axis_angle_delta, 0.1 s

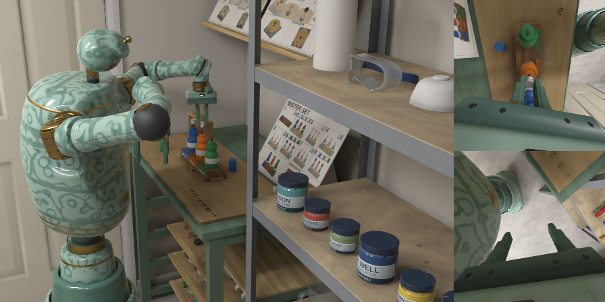R 267 -70 234, 1 -2 -100, 100 2 1, 74. L 325 425 199, 4 -13 -99, -95 -31 0, 17. Base. Camera 742 -1673 873, -14 93 -35, 99 15 0

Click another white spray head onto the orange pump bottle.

right position: 0.0 0.0 0.0
left position: -0.2 0.0 -0.2; gripper: 1.0
base: 0.0 0.0 0.0
